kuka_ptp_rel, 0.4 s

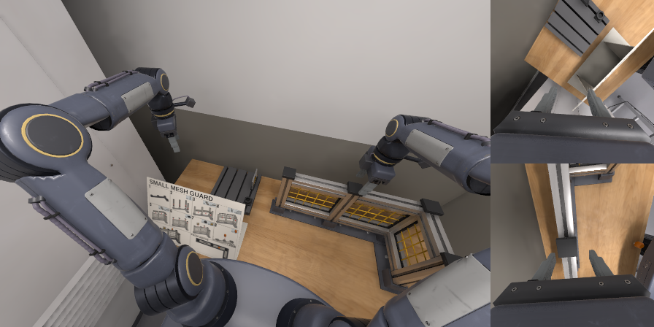R joints -13 25 -15 86 -15 70 95, 496 -247 347, 0 0 -100, -100 0 0, 65. L joints 32 14 19 81 -24 82 -68, 433 416 400, 0 0 -100, -83 -56 0, 60. Torso joints 577. Base. Camera 47 24 838, 63 20 -75, 31 -95 0

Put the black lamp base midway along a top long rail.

R: PTP_REL {A1 -10.01, A2 3.55, A3 2.25, A4 0.75, A5 -0.04, A6 -0.18, A7 12.33}
